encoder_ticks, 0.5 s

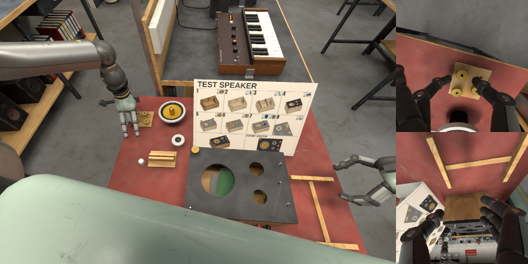R joints 111 91 -119 113 -73 30 -73, 363 -370 964, -6 57 -82, -99 -11 0, 70, tips 0 -45 145, 23 44 147, 0 43 147, -23 43 147. L joints 92 58 -115 92 -68 0 -35, 510 403 849, -1 1 -100, 93 37 0, 39, tips 0 29 145, 23 -102 129, 0 -28 146, -23 -102 129. Torso joints 761. Base. Camera 121 15 1473, 52 12 -85, 23 -97 0
3310,3089,698,3329,1215,2390,1215,70,0,-45,145,23,44,147,0,43,147,-23,43,147,3097,2712,742,3095,1278,2049,1650,39,0,29,145,23,-102,129,0,-28,146,-23,-102,129,761,0,0,2048

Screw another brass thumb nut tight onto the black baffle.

3310,3089,698,3329,1215,2390,1215,71,0,-45,145,23,43,147,0,43,147,-23,44,147,3071,2704,738,3076,1304,2043,1640,39,0,29,144,23,-102,130,0,-28,146,-23,-102,129,761,0,0,2048
